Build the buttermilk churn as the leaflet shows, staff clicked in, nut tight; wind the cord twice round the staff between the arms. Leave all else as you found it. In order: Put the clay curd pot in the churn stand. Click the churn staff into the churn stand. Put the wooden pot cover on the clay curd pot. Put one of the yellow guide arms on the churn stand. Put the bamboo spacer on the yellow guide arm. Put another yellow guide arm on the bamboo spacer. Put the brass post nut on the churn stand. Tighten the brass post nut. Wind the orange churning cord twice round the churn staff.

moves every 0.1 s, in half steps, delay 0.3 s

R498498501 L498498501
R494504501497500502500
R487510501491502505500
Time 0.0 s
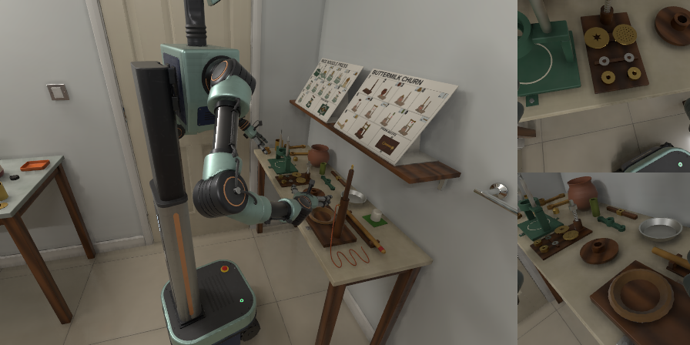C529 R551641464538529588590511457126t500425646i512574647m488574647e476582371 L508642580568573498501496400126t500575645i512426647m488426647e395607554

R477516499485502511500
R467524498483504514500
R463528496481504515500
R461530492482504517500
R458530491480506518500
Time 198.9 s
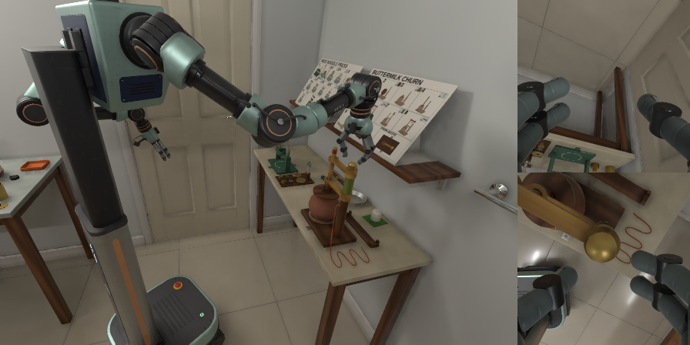C529 R577593448515598513569499428042t500470645i512529646m488529647e503556401 L384633532529593523436501577054t500536646i512465646m488465647e305564471

R463542484520516466500
R462548485520510466500
R460554486521508465500
R461558483527506466500
R464558481533502470500
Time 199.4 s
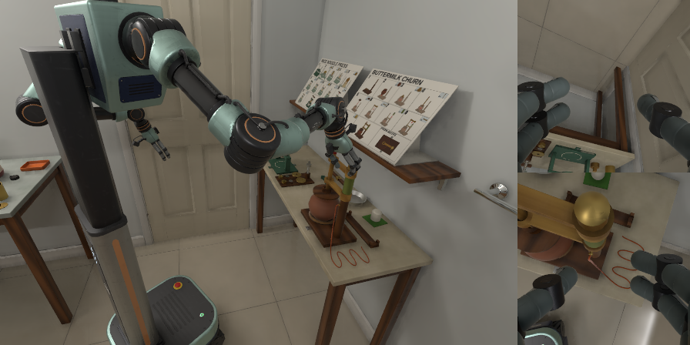C529 R569603442547585523556492418042t500470645i512529646m488529647e490549368 L384633532529593523436501577054t500536646i512465646m488465647e306565471

R470552483532498475500
R477536488523496484500
R487518493514498492500
hold
hold
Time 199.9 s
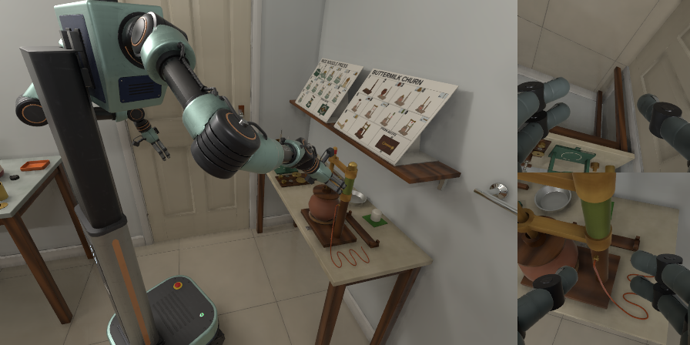C529 R561617438565563541554499416042t500470645i512529646m488529647e480546357 L384633532529593523436501577054t500536646i512465646m488465647e306565471

hold
hold
R500500500
hold
hold
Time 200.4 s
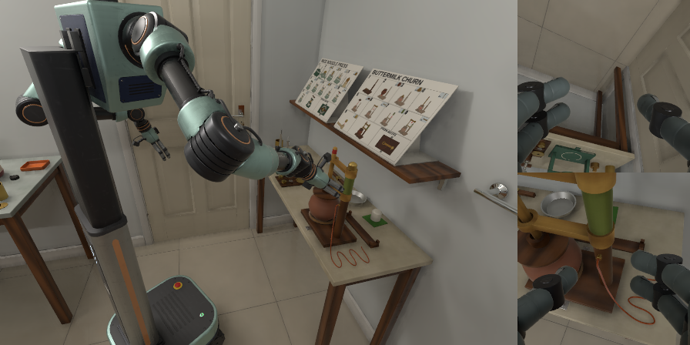C529 R560618438566562543554501416042t500470645i512529646m488529647e478547356 L384633532529593523436501577054t500536646i512465646m488465647e306565471

hold
R499502503 L498502501
R498510501e500512500 L498512501e500512500
R498522501e503522498 L498524501e500526500
R498536501e503534498 L498536501e500540500
R498546501e498548501 L498546501e500546500
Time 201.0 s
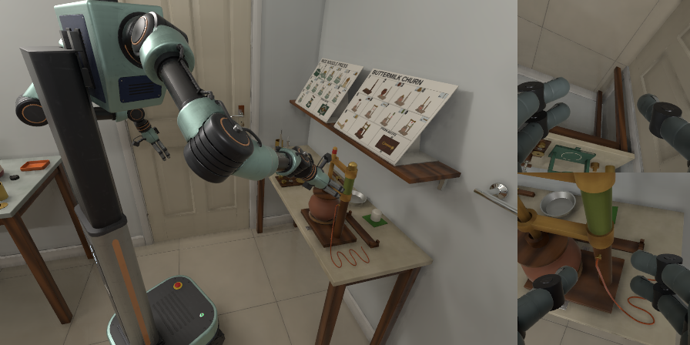C529 R561618438566562543554501416042t500470645i512529646m488529647e478548357 L384634532529593523436501577054t500536646i512465646m488465647e306565471

R498554501e491560505 L498554501e503546498
R498552501e491560505 L498554501e503546498
R499542503e497546502 L498546501e502542499
R498540501e500542500 L498542501e502542499
R498540501e502538499 L498540501e500542500
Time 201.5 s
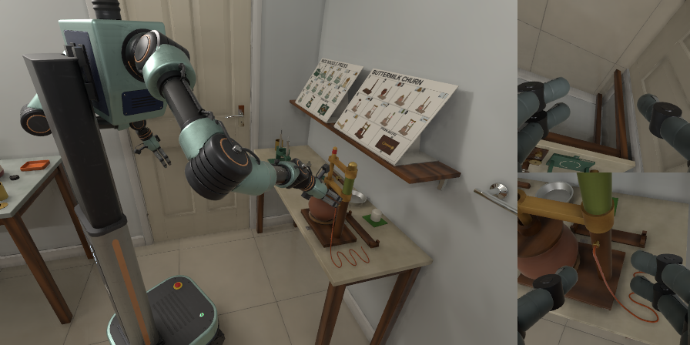C529 R561631438566562543554501416042t500470645i512529646m488529647e477562357 L384646532529593523436501577054t500536646i512465646m488465647e306577470

R498538501e503538498 L498538501e500542500
R498542501e500544500 L497544499e500544500
R498542501e500544500 L497544499e500544500
R498542501e500544500 L498544501e500544500
R498542501e500542500 L498542501e500544500
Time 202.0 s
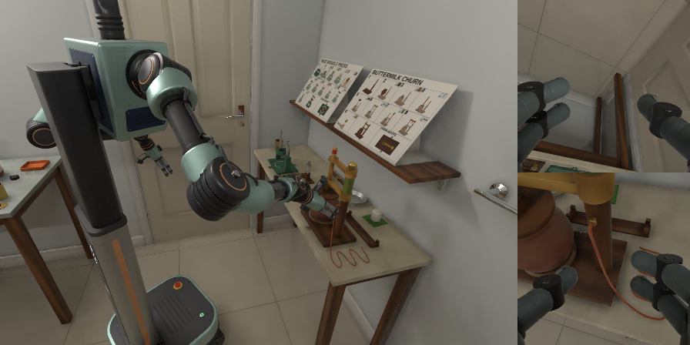C529 R561642438566562543554501416042t500470645i512529646m488529647e477574357 L384657532529593523436500577054t500536646i512465646m488465647e306588470

R498544501e500544500 L500544500e502546499
R500540500e502540499 L500542500e500544500
R500538500e503538498 L498540501e498542501
R498532501e509530495 L498534501e497542502
R498520501e510516494 L498522501e497532502
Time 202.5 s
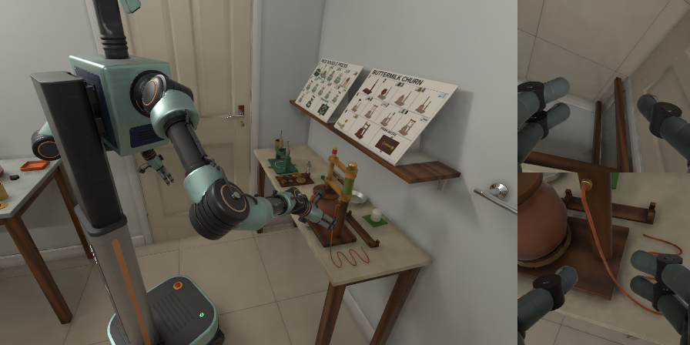C529 R561654438566562543554501416042t500470645i512529646m488529647e477585357 L384669532529593523436501577054t500536646i512465646m488465647e306600470

hold
R498500501
hold
hold
hold
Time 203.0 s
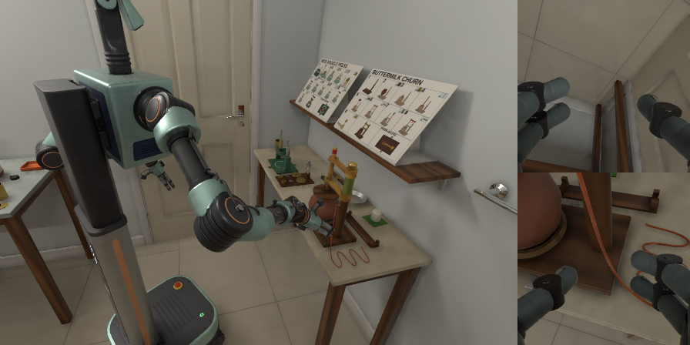C529 R561660438566562543554501416042t500470645i512529646m488529647e478589357 L384675532529593523436501577054t500536646i512465646m488465647e305607471

R504504502t500505500i500496500m500494500
R507510505500498500500
R516520512t500505500i500496500m500494500
R522530515499498498500t500504500i500496500m500495499
R526532517t500503500i500496500m500497500
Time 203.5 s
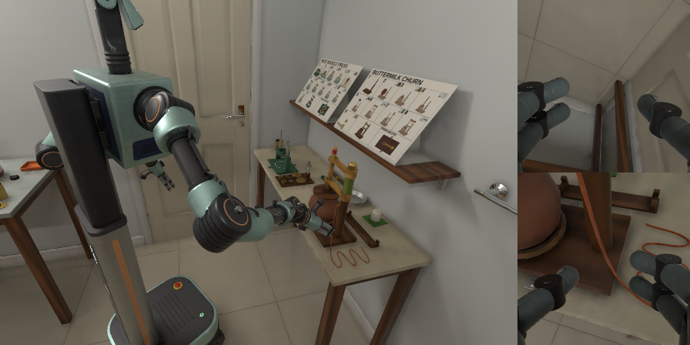C529 R562661439566562543554501416036t500473645i512527646m488526647e477592358 L384675532529593523436501577054t500536646i512465646m488465647e306607471

R526530517t500503499i500499500m500497499
R524526518t500511496i500493498m500491497
R521522516t500503500i500499500m500498500
R520518514t500507498i500494499m500494499
R517518513t500494502i500501501m500504501
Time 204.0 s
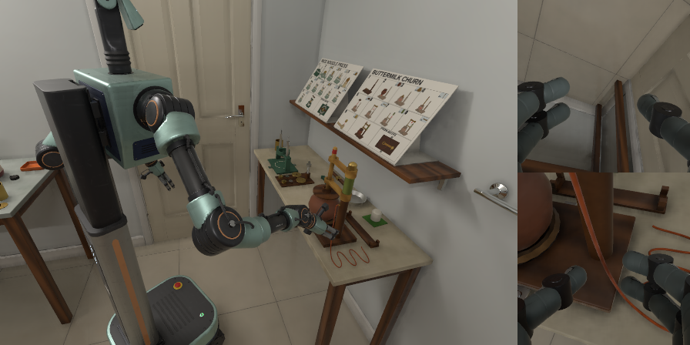C529 R568669443566562543555501416023t500480644i512522646m488519646e474607369 L384675532529593523436501577054t500536646i512465646m488465647e306607471

R517516513m500504501
R515514510t500494502
R511510507
R507506505
hold
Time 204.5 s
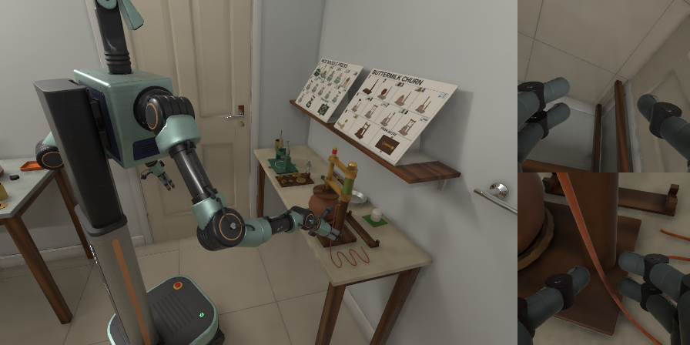C529 R573674447566562543555500416025t500478645i512520646m488520646e474613377 L384675532529593523436501577054t500536646i512465646m488465647e306607471

hold
hold
Rt500505500i500496500m500495500
hold
Rt500505500i500496500m500495500
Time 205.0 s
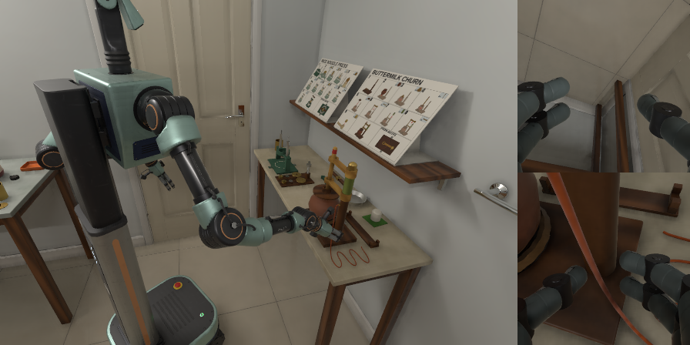C529 R575675447566562543555500416026t500478646i512521646m488520646e474614379 L384675532529593523436501577054t500536646i512465646m488465647e306607471

Rt500505500i500496500m500495500
Rt500505500i500496500m500495500
Rt500505500i500496500m500495500
Rt500505500i500496500m500495500
Rt500505500i500496500m500495500
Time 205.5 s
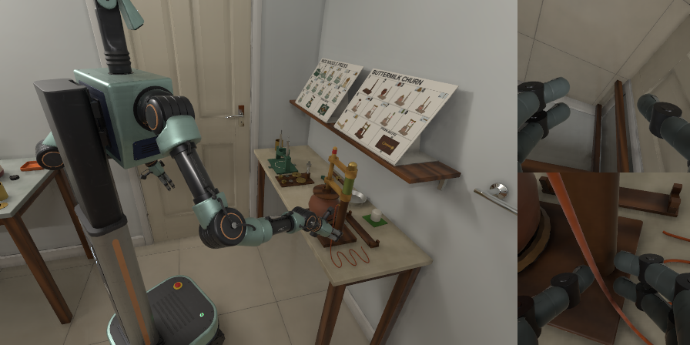C529 R575675447566562543555500416012t500485646i512515646m488513647e474614379 L384675532529593523436501577054t500536646i512465646m488465647e306607471

Rt500505500i500496500m500495500
Rt500505500i500496500m500495500
Ri500496500
Ri500496500
Rt500501499i500499500
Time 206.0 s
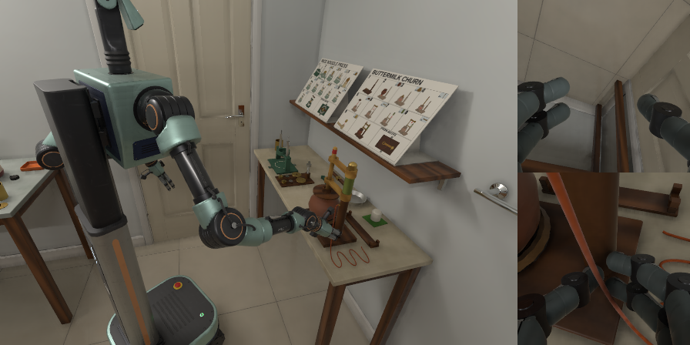C529 R575675447566562543555500416000t500493646i512509646m488506647e474614379 L384675532529593523436501577054t500536646i512465646m488465647e306607471

Rt500510495i500494497m500492496
Rt500520489i500486493m500484492
R494492501499498503500t500529480i500478487m500476486
R485482502497498511500t500523485i500482491m500480489
R468464504494496522500t500515491i500488494m500486493
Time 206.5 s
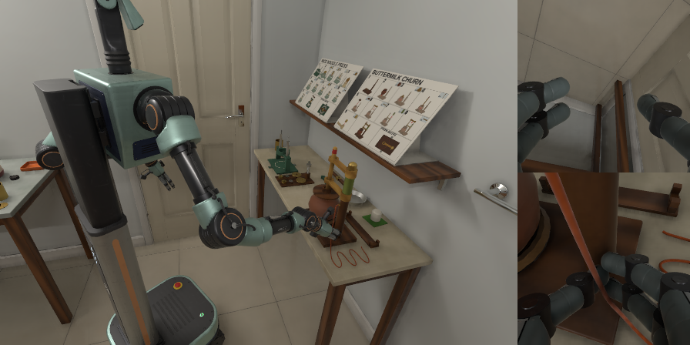C529 R575675447566562543555500416000t500498644i512505645m488503646e474614379 L384675532529593523436501577054t500536646i512465646m488465647e306607471

R451446507493496532500t500509495i500493497m500491496
R437434510494496533500t500511494i500491496m500489495
R430426514496498530500t500515491i500488494m500486493
R428424520498500522500t500518488i500485492m500483491
R430422526499500514500t500521486i500483491m500481489
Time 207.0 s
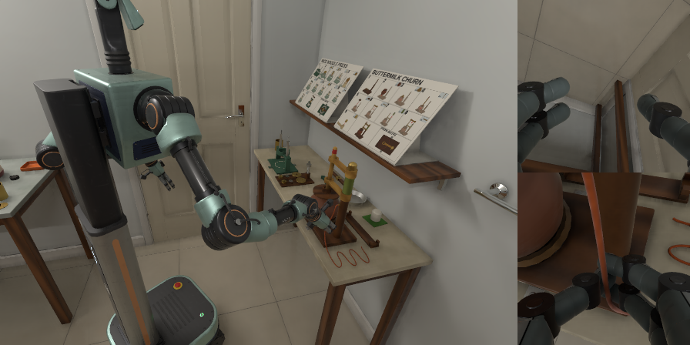C529 R565665449551575542556508418000t500501643i512504645m488501646e479604370 L384675532529593523436501577054t500536646i512465646m488465647e306607471

R435422535500502509500t500523483i500480489m500479487
R443424546t500525481i500479488m500478486
R453426559502504503500
R462428567504504502500
R473432575504506502500t500522483m500481488
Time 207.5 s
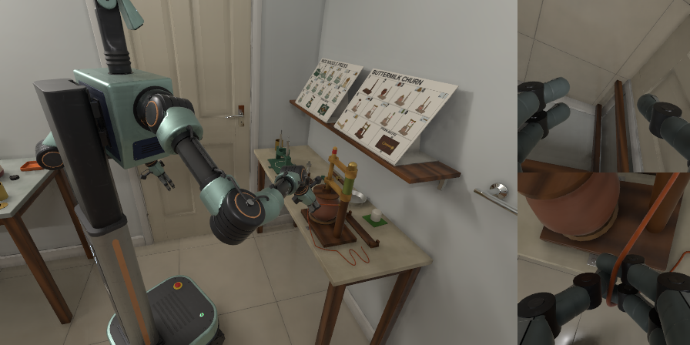C529 R548646456542581541554514417000t500502642i512502644m488500645e486590363 L384675532529593523436501577054t500536646i512465646m488465647e306607471

R480438583504506502500
R485444587504504502500
R489448591501504502500
R491454590501506502500
R491454594502506503500
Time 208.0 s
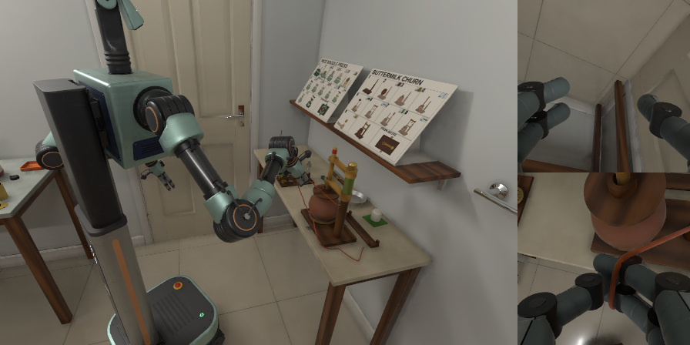C529 R541629477542580542550518415000t500504641i512500644m488497644e482613388 L384675532529593523436501577054t500536646i512465646m488465647e306607471

R494460595502506503500
R498460598503506501500
R503464595503506501500
R512468594503504501500
R524472592504506502500
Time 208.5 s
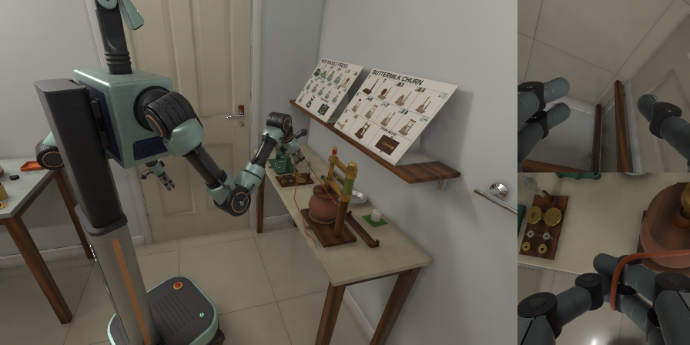C529 R540619499542581541546521413000t500504641i512500644m488497644e477622424 L384676532529593523436501577054t500536646i512465646m488465647e306607471

R539476586504506502500
R557480576504508502500
R574484562505508502500
R586484543506508503500
R596482519506508503500
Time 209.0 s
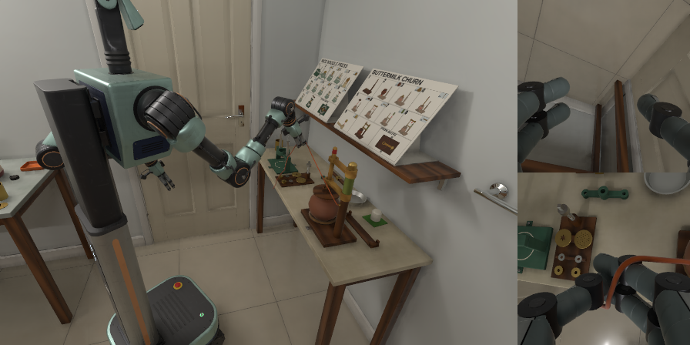C529 R548611526542581540540524411000t500504641i512500644m488497644e478609456 L384676532529593523436501577054t500536646i512465646m488465647e306607471

R596474494506512503500
R587466467506516503500
R573458443504518502500
R560454427503520501500
R548456418500524500500
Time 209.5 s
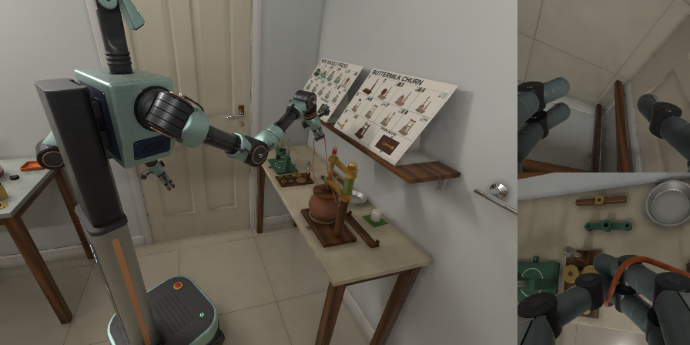C529 R572606530543581540530529409000t500504641i512500644m488497644e493592459 L384676532529593523436501577054t500536646i512465646m488465647e305607471

R539460414499526498500
R529464410499526498500
R526472405503528501500
R521478403504528502500
R519482400504530502500
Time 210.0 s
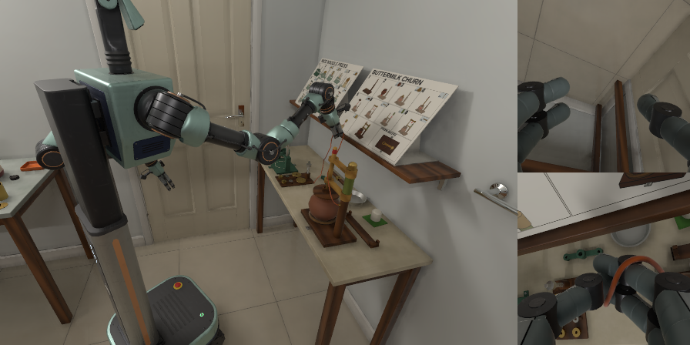C529 R585595508550581530510529405000t500504641i512500644m488497644e502589449 L384676532529593523436501577054t500536646i512465646m488465647e305606471

R516490399501532502500
R516496402496534500500
R511500402491538496500
R503506404486542492500
R480518420483542487500
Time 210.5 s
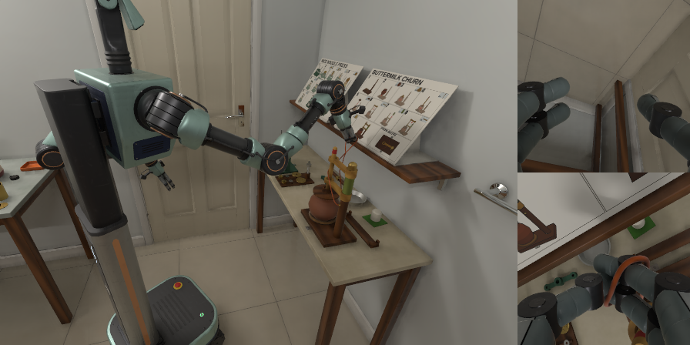C529 R591592482556581516482531406000t500504641i512500644m488497644e506591434 L384676532529593523436501577054t500536646i512465646m488465647e305607471

R447530454481538479500
R419538484477530476500
R405538503476522474500
R403538495475514475500
R412534470477510479500
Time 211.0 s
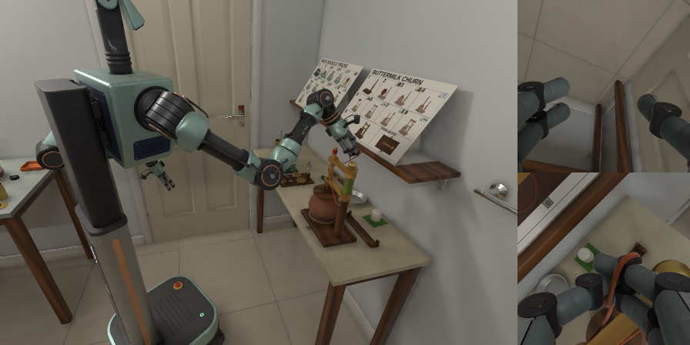C529 R583598465568572484455523414000t500504641i512500644m488497644e498604430 L384675532529593523436501577054t500536646i512465646m488465647e305607471

R429530439478506482500
R454520415483504487500
R482514402486504492500
R504510397487506498500t500522483i500486491
R523510402489506504500
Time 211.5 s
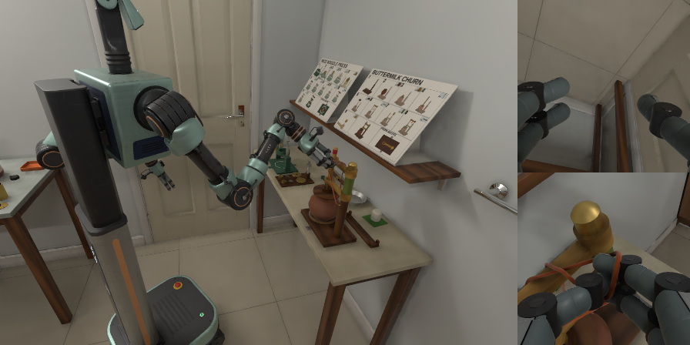C529 R563606454577553466452515414000t500504641i512497642m488497644e477621425 L384676532529593523436501577054t500536646i512465646m488465647e306607471

R535510407484506509500
R545514413481506511500
R554518417482508513500
R558520424484506512500
R558522433486504508500
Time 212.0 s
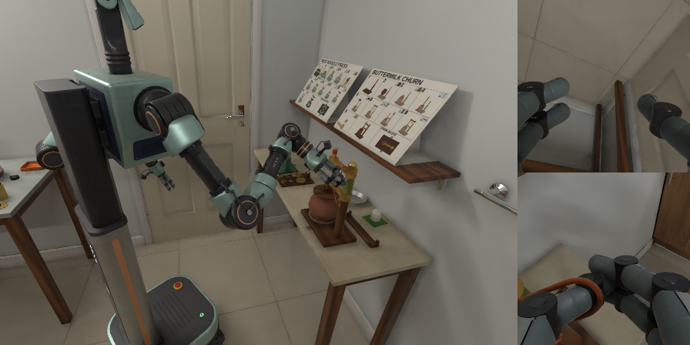C529 R570609428574550455447501415000t500504641i512497642m488497643e487612394 L384676532529593523436501577054t500536646i512465646m488465647e306607471

R549520445490502506500
R533514461494500506500
R518506476
hold
Rt500521484
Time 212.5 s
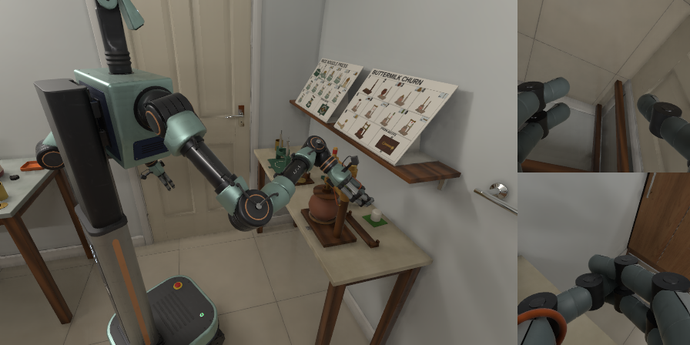C529 R584615411568550446445487418000t500505641i512497642m488496643e492603385 L384676532529593523436501577054t500536646i512465646m488465647e306607471

R497498502
Ri500485491
Rt500521485m500482489
Rt500521485i500484491m500481489
hold
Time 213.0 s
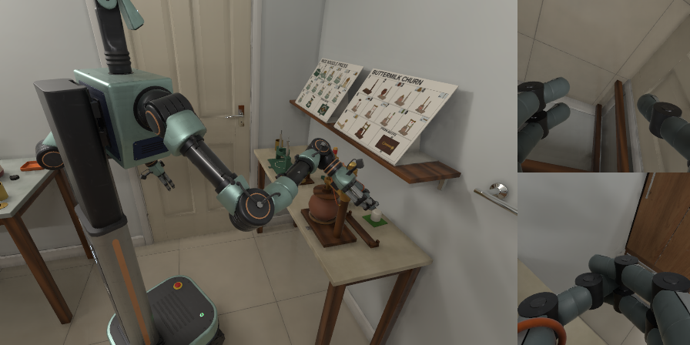C529 R585616410568550447445487418000t500506640i512497642m488496643e493602384 L384676532529593523436501577054t500536646i512465646m488465647e306607471

hold
Ri500483490
hold
Rt500519486m500482489
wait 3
Rt500519485m500483488
hold
hold
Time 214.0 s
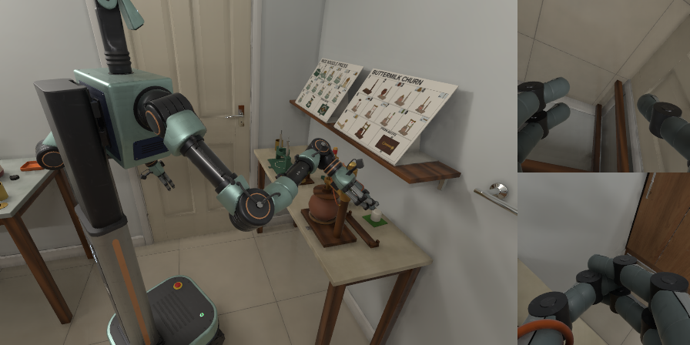C529 R585616410568550447445487417000t500509640i512496642m488493643e493602384 L384676532529593523436501577054t500536646i512465646m488465647e306607471

Rm500483489
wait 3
Rt500518486
hold
Ri500484490
hold
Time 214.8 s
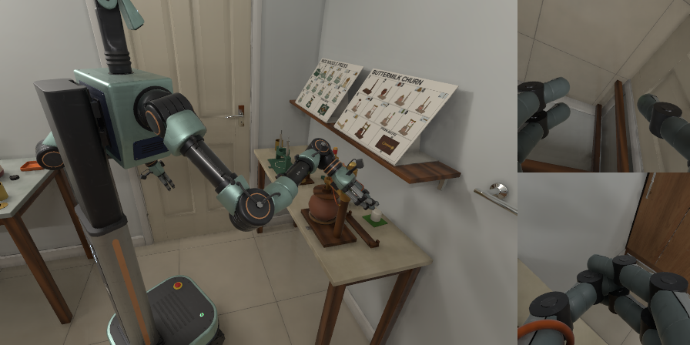C529 R585616410568550447445487417000t500510639i512496642m488492642e493602384 L384676532529593523436501577054t500536646i512465646m488465647e306607471

hold
hold
hold
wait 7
R501504490498500505500t500512493i500491496m500492495
R507512475498500513500t500488507i500524510m500526510
